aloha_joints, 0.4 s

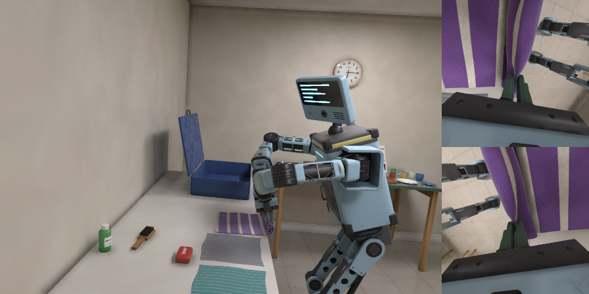R joints 113 22 -121 104 -77 64 -17, 375 -95 51, -26 0 -96, 96 1 -26, 6. L joints 106 24 -111 104 97 -71 -12, 367 83 51, -27 -1 -96, -96 -2 27, 8. Torso joints 462. Base. Camera 516 1604 662, 8 -98 -16, -99 -9 6
[1.842, 0.423, -1.944, 1.821, 1.689, -1.241, -0.206, 0.07, 1.975, 0.389, -2.109, 1.814, -1.348, 1.113, -0.293, 0.05, 0.462, 0.000, 0.000, 0.000]

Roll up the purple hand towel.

[1.761, 0.349, -1.894, 1.496, 1.989, -1.432, -0.498, 0.00, 1.860, 0.325, -2.040, 1.490, -1.058, 1.358, -0.587, 0.00, 0.461, 0.000, 0.000, 0.000]
